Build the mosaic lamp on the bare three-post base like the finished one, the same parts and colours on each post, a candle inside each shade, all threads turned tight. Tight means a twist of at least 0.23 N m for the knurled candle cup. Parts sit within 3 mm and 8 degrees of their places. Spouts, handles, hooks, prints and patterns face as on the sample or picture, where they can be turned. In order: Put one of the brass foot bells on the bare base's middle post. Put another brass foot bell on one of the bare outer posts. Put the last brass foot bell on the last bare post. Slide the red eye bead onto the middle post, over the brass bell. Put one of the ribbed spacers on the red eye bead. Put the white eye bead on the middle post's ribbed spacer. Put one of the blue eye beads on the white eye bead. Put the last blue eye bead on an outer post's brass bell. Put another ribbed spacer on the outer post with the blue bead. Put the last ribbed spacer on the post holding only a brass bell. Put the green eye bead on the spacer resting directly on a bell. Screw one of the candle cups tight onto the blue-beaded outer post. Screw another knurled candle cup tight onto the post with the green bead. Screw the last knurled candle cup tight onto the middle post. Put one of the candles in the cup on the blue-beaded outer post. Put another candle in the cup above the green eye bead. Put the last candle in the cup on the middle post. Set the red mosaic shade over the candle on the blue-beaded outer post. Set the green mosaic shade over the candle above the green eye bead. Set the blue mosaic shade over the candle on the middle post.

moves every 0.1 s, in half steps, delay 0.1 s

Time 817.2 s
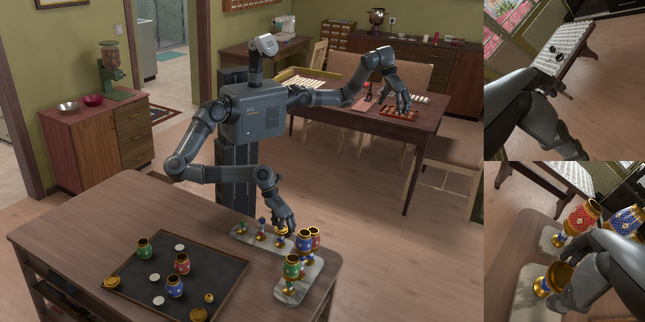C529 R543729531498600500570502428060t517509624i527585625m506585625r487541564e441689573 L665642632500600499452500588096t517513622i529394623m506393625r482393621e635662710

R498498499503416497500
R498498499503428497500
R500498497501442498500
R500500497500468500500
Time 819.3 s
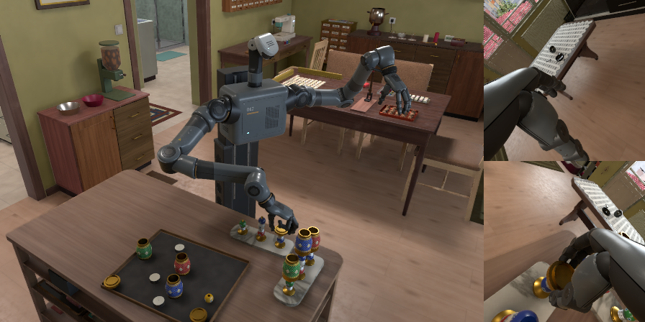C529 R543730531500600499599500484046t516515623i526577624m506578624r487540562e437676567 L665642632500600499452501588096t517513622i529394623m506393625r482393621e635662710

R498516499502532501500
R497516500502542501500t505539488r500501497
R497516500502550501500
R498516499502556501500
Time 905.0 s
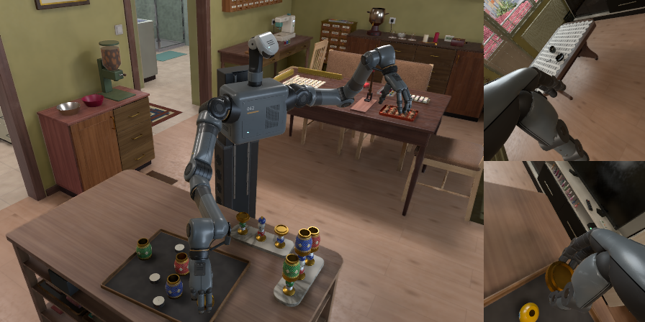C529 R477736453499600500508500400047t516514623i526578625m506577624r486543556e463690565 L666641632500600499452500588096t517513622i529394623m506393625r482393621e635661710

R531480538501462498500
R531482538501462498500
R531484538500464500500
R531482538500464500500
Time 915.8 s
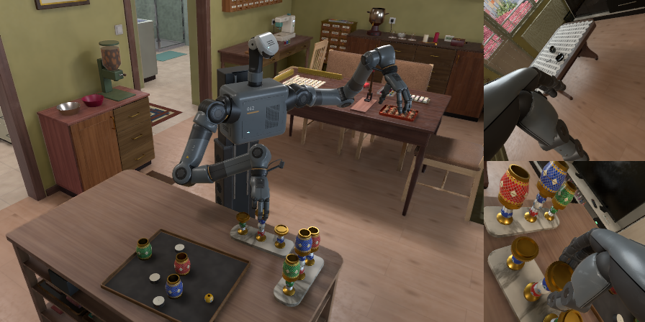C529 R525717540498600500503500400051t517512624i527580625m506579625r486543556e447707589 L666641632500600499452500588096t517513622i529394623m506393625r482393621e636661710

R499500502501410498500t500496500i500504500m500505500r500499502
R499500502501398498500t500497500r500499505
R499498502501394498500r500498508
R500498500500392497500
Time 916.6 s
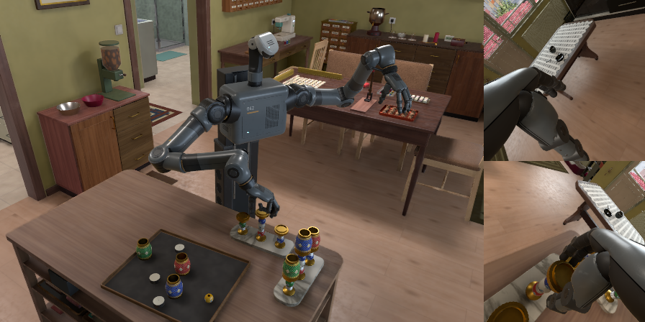C529 R524717541498600499600502497058t517509624i527584625m506584625r487540566e425686585 L665641632500600499452500588096t517513622i529394623m506393625r482393621e635661710

R500496500501392498500r500500501
R502498501501392498500
R502498501503392500500
R502498501502396501500
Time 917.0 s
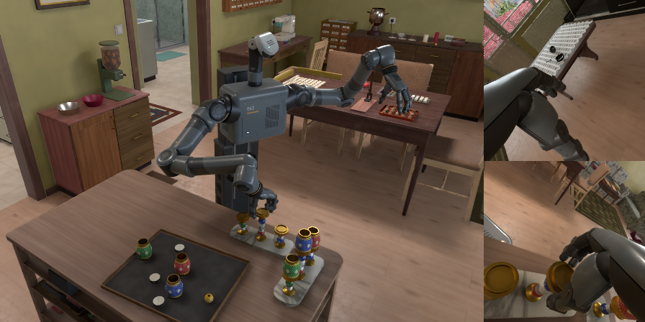C529 R524717541500600500564501577058t517509624i527584625m506584625r487540567e440682569 L665641632500600499452500588096t517513622i529394623m506393625r482393621e635661710

R501498498500414500500e555466452
R500498500500438500500e536454459
R497498500502466501500
hold
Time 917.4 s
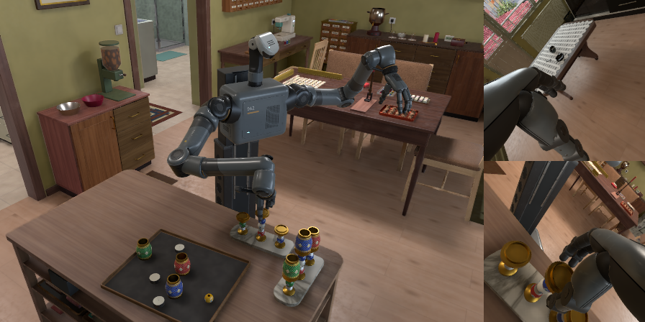C529 R525717541500600500522500597058t517509624i527584625m506584625r487540567e448676561 L666641632500600499452500588096t517513622i529394623m506393625r482393621e635661710

hold
hold
R501500498498504499500t500502500i500497500m500497500
R501500498498510499500t500504500i500495500m500495500
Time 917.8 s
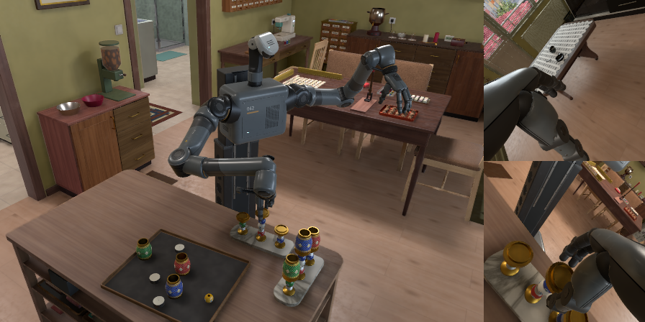C529 R525717541500600500522500598057t517510624i527583625m506584625r487540567e449676561 L666641632500600499452500588096t517513622i529394623m506393625r482393621e635661710

R500500500498520499500t500504500m500495500
R499500502498532499500t500504500i500495500m500495500
R499500502500552500500t500499500i500495500m500495500e456492519
R499500502500570500500i500500499m500494500
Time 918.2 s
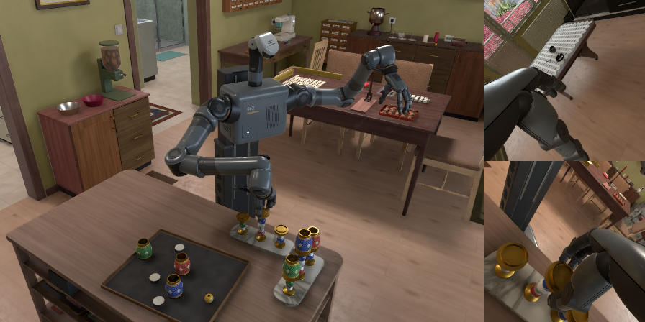C529 R525717541500600499545501589050t516511624i526578625m506578625r487540567e443675564 L666641632499600499452500588096t517513622i529394623m506393625r482393621e635661710

R498500499500582500500t501504500i500499500m500498500
R498500499500586500500t501513499i500495500m500496499r500500498
R498500499500588500500t502520497i499491499m500493497r500500497
R498500499500590497500t502520497i499490499m500490497
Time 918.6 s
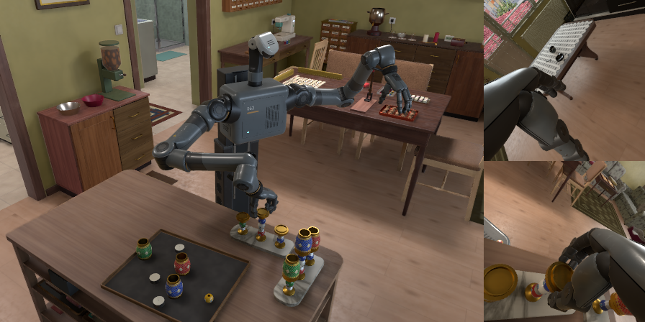C529 R525717541499600499585501552048t516513624i526578625m506578625r487540566e433673570 L666641632500600499452500588096t517513622i529394623m506393625r482393621e635661710

R498500499498590499500t502521497i499488498m500488497r500500497
R500500500500590500500r500500497
R500500500500588500500r500500497
R500500500498586499500r500500497e482522532
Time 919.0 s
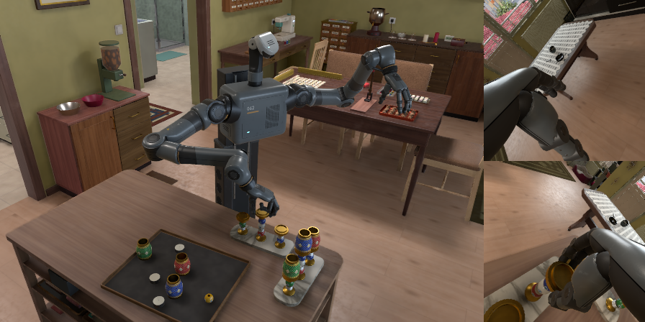C529 R525717540499600499599501487047t516514624i526577625m506577625r487541562e421669578 L666641632499600499452500588096t517513622i529394623m506393625r482393621e635661710

R500500500498576499500
R499498502498560499500r500501497
R500498500498534499500
hold
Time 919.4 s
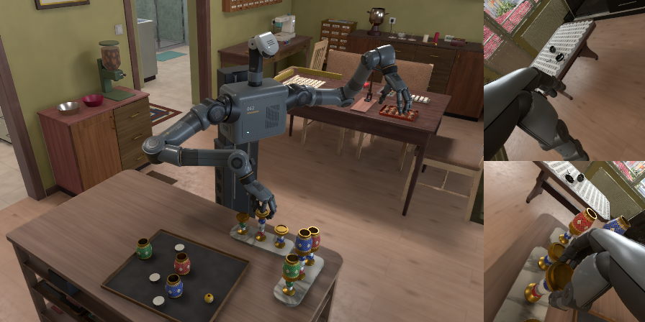C529 R525717540500600499581500441047t516514624i526577625m506577625r487541559e420675583 L666641632500600499452500588096t517513622i529394623m506393625r482393621e635661710

Rr500501498
hold
Rt502516498i499491499m500491498r500501499
R499498502500498500500t501505500i500497500m500497500r500500501
R499498502502494501500t500499500i500501500m500501500r500499501
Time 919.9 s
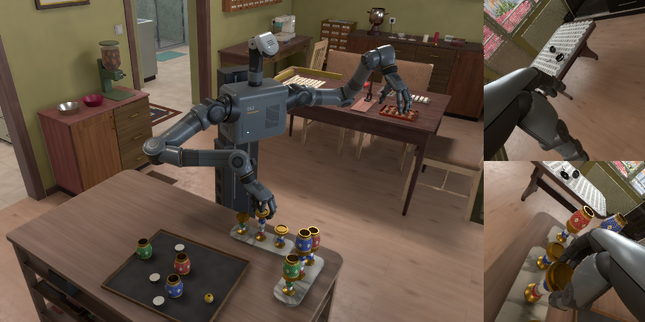C529 R525717540500600499580500440048t516513624i526578625m506578625r486542557e420676584 L666641632500600499452500588096t517513622i529394623m506393625r482393621e635661710

R499498502502486501500t500499500i500501500m500501500r500499501
R499500502500476500500t500498500i500501500m500502500
R499500502500452500500t500498500i500502500m500502500
R499500502500428500500t500495500i500505500m500506500r500500502
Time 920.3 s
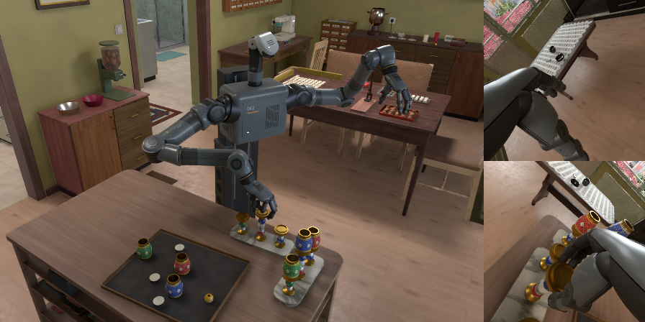C529 R525717541499600500588501452052t516511624i527580625m506580625r487541558e419673583 L666641632500600499452500588096t517513622i529394623m506393625r482393621e635661710

R498500499500414500500t500497500m500505499r500499505e511468470
R500500497500406500500t501499500m500503499r500499505
R501498498500400500500r500499506
R500498500503398500500
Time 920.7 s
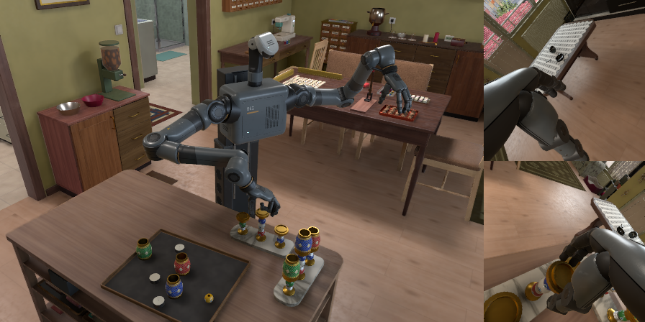C529 R525717540499600498597501526060t516508624i527584625m506585625r487540563e425668574 L665641632500600499452500588096t517513622i529394623m506393625r482393621e636661710

R499498502503396500500r500500503
R502498501502396501500r500500502
R502500501500398503500
R500500500500398503500
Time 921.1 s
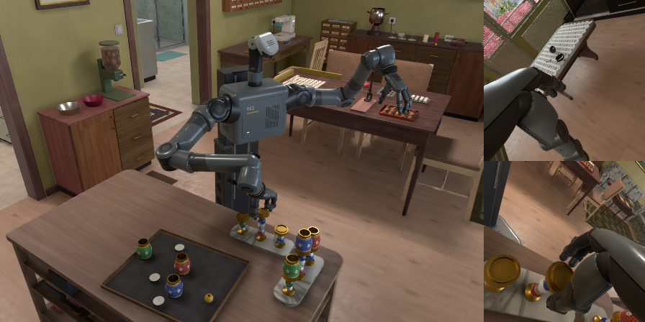C529 R525717541500600499559501581059t517509624i527584625m506585624r487540566e436672566 L665641632500600499452500588096t517513622i529394623m506393625r482393621e636661710

R500500500502414501500e566490463
R499500502502436501500e545472470
R497500500500464503500
hold
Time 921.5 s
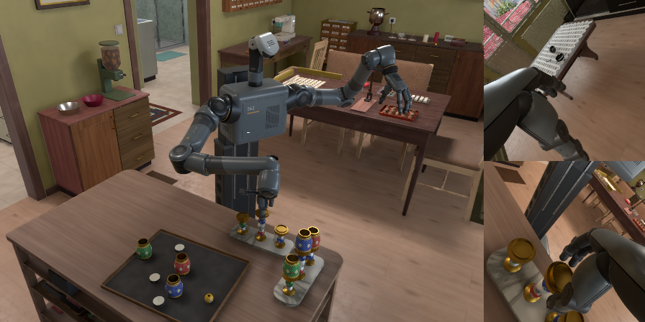C529 R525717541500600500505500600059t517509624i527584625m506585624r487540567e450671558 L666641632500600499452500588096t517513622i529394623m506393625r482393621e635661710

hold
hold
R500500500498504499500t500502500i500498500m500498500
R500500500498510499500t500504500i500496500m500495500
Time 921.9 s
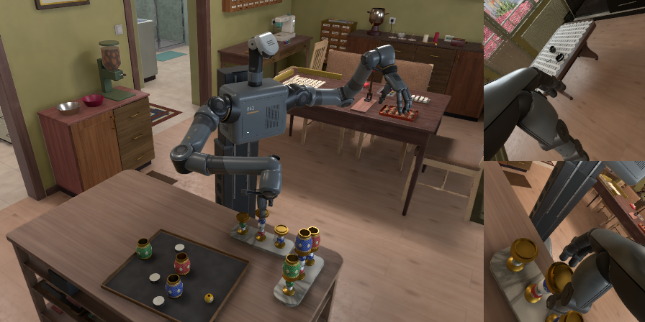C529 R525717541500600500504500600059t517509624i527584625m506584624r487540567e451670558 L666641632500600499452500588096t517513622i529394623m506393625r482393621e635661710

R500500500500520500500t500504500i500496500e485492503
R500500500500530500500t500504500i500495500m500495500
R499500502500550500500t500499500i500495500m500495500
R499500502500570500500i500495500m500495500
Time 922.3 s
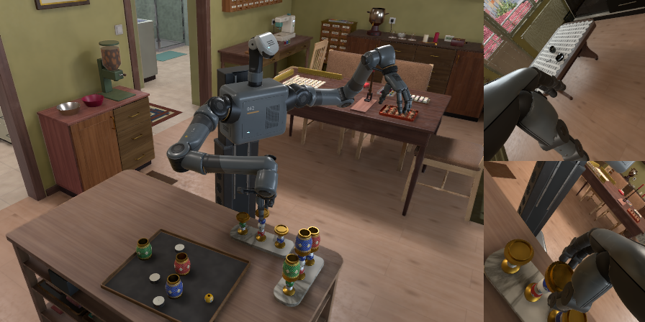C529 R525717541500600499529501596051t516512624i526579625m506578625r487540567e446669560 L666641632499600499452500588096t517513622i529394623m506393625r482393621e636661710

R497500500500584500500t501500500i500499500m500499500
R498500499498592499500t501508499i500497499m500497499r500500499
R500500497498596499500t501516498i500493499m500494498r500500497
R500500497500594497500t501521497i499490498m500490497e431456544
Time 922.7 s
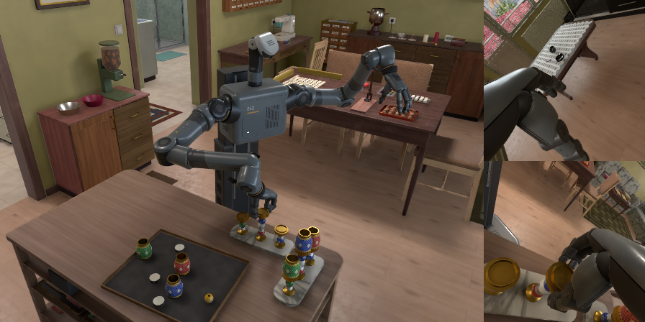C529 R525717541499600499582502557048t517513623i526578625m506578624r487540566e431665568 L665641632500600499452500588096t517513622i529394623m506393625r482393621e636661710

R498500499500580497500r500500497
R498498499500560500500t501520497i499488498m500488497r500500497
R501498498500534500500r500500497
Rr500500497
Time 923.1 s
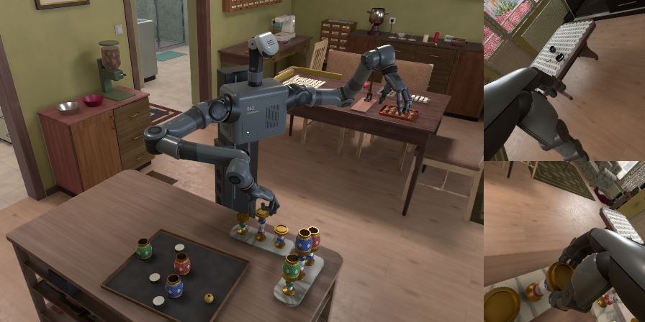C529 R525717541499600500599501516047t516514623i526577624m506578624r487540562e423659573 L666641632500600499452500588096t517513622i529394623m506393625r482393621e636661710

R498498499498502499500t503520497r500500497
hold
Rr500501498
Rt501515498i499492499m500492498
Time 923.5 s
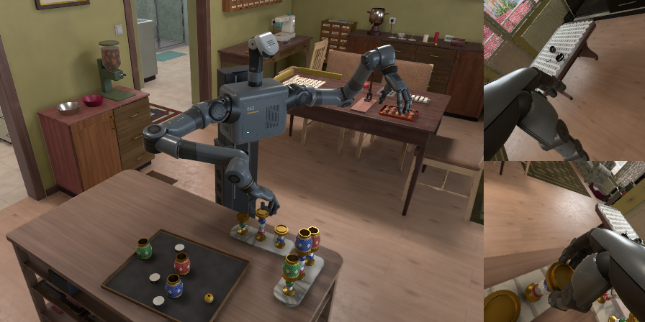C529 R525717541499600499599501514047t517514623i526577625m506577624r487541558e422658574 L666641632500600499452500588096t517513622i529394623m506393625r482393621e635661710

R498498499500498500500t500505500i500497500m500497500r500500501
R498498499500494500500t500499500i500501500m500501500
R498498499500486500500t500499500i500501500m500501500
R498500499500476500500t499498500i500501500m500502500
R500500500500452500500t499498500i500502500m500502500
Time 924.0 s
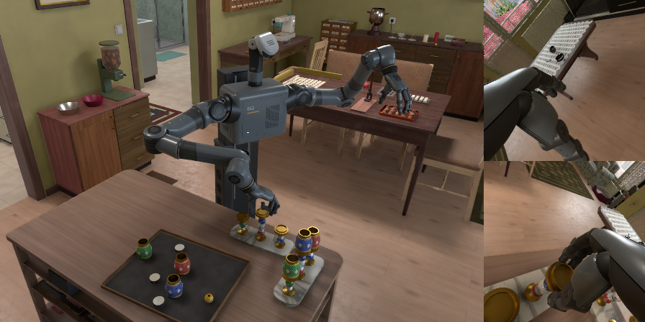C529 R525717540499600499598501522051t517512624i527580625m506579625r487540559e424659572 L666641632500600499452500588096t517513622i529394623m506393625r482393621e635661710

R499500502500430500500t500496500i500505500m500505500r500500501
R500500500502420501500t500497500r500500504
R500500500502416501500t500499500r500500505
R502500501500418500500i500501500m500501500r500500505
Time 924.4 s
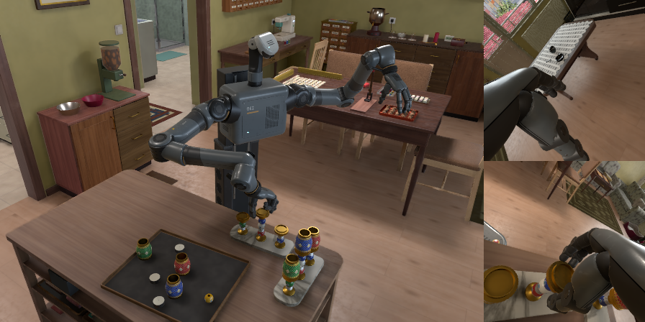C529 R524717540500600499579501561058t516509624i527584625m506584625r487540561e432665567 L665641632500600499452500588096t517513622i529394623m506393625r482393621e635661710

R502500501500418500500
R499500502500418503500r500500502
R500500500500420503500e562498471
R500500500500430500500e551480472
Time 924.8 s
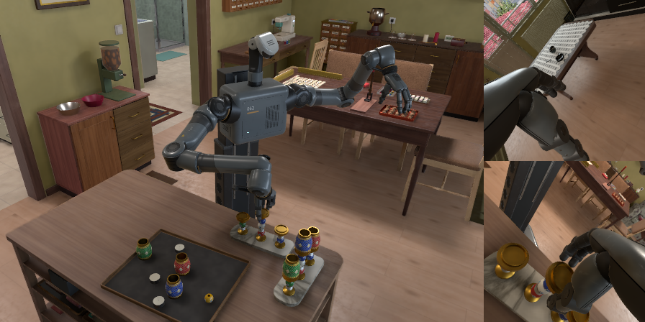C529 R524717541500600499528500596059t516509624i527584625m506584625r487540566e446669560 L666641632500600499452500588096t517513622i529394623m506393625r482393621e636661710

R500500500500444500500e536470478
R500500500499468502500
hold
R497500500
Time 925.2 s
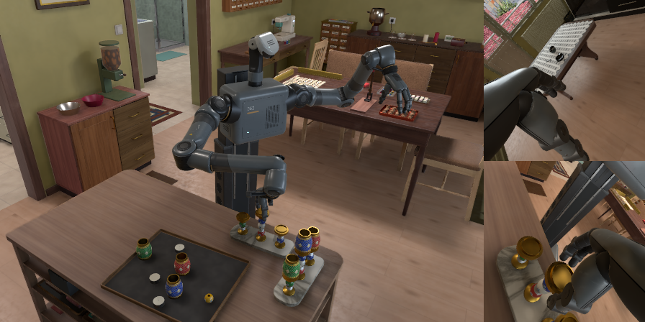C529 R525717541500600500486500599059t516509624i527584625m506584625r487540566e454665555 L666641632500600499452500588096t517513622i529394623m506393625r482393621e635661710

R497500500500500500500
R500500500
Rt500503500i500498500m500497500
R500500500500504500500t500505500i500495500m500495500e497488497
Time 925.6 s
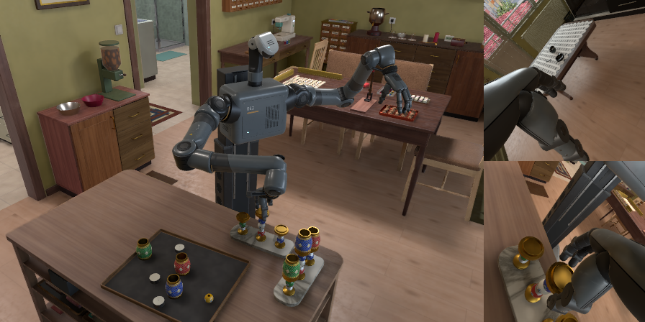C529 R524717541500600500486500599059t516509624i527584625m506584625r487540566e454665555 L665641632500600499452500588096t517513622i529394623m506393625r482393621e635661710

R500500500500510500500m500495500e491482498
R500500500500520500500t501500500i500495500m500495500e487482500
R499500502500532500500t501499500i500495500m500495500
R497500500500552500500i500495500m500495500
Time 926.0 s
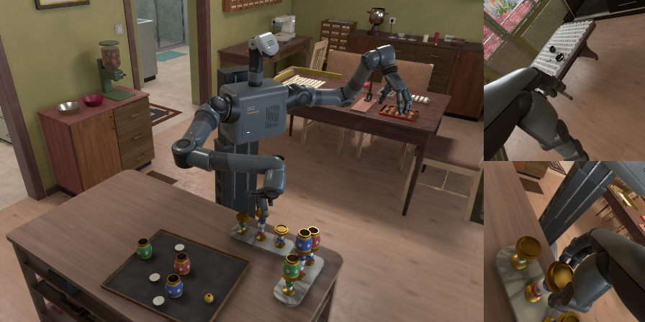C529 R525717540500600500497500600051t516511624i526579625m506579625r487540566e451662555 L666641632500600499452500588096t517513622i529394623m506393625r482393621e636661710

R500500500500568500500t500505500i500499500m500498500
R500500497500578500500t501513499i500496499m500495498r500500498
R500500497500584497500t501521497i499493498m500492497r500500497
R500500500500586497500i499491498m500490497
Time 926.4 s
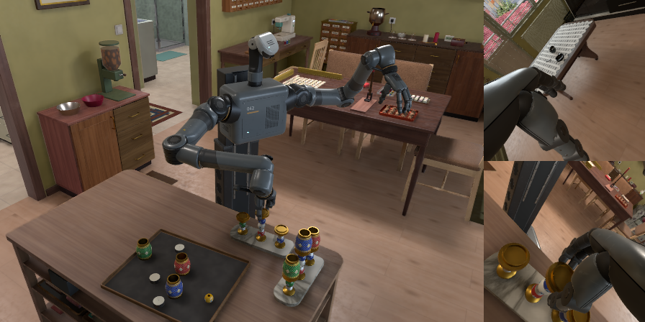C529 R525717541499600499540501592049t516513624i526578625m506578625r487540566e443661559 L665641632500600499452500588096t517513622i529394623m506393625r482393621e636661710

R500498500500584500500t502520497i499488498m500488497r500500497
R500498500500572500500r500500497
R500498500500556497500i499489499
R500498500500532497500r500500497
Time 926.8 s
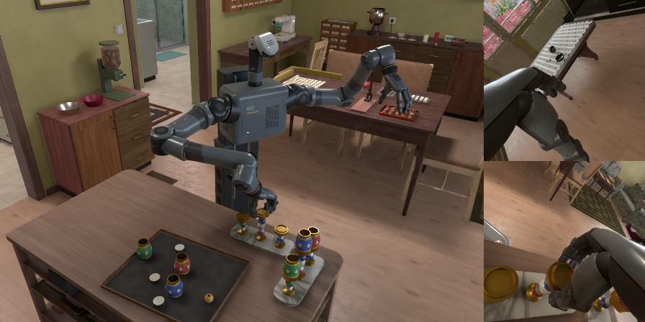C529 R525717541499600500585501552047t516514623i526577624m506578624r487540562e430655567 L665641632500600499452500588096t517513622i529394623m506393625r482393621e636661710

hold
hold
R498498499500498500500t502515498i499492499m500491498r500500499
R498498499499494502500t500505500i500497500m500497500
